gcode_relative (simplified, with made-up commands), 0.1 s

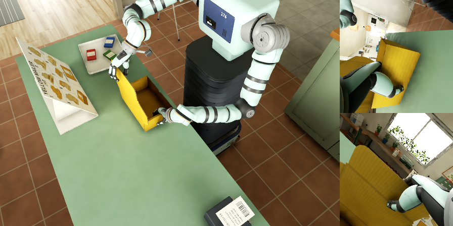R 558 -45 1059, 18 10 -98, 98 -2 18, 17, tips 13 25 105, 18 54 105, 3 54 105. L 487 107 845, 45 -12 -89, 9 99 -9, 5, tips 12 -32 103, 18 -50 105, 4 -51 105. Base. Camera 763 625 1775, -31 -47 -83, -82 57 -1

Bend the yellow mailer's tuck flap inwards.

T1 G91 G1 X0.5 Y-0.1 Z-0.6 A0.2 B-0.8 C0.0 S8.6
T1 M100 (thumb) 0.0 1.7 0.2
T1 M100 (index) 0.0 -1.2 0.0
T1 M100 (middle) 0.0 -1.5 0.0
T2 G91 G1 X0.0 Y0.0 Z0.0 A0.0 B0.0 C0.0 S0.4
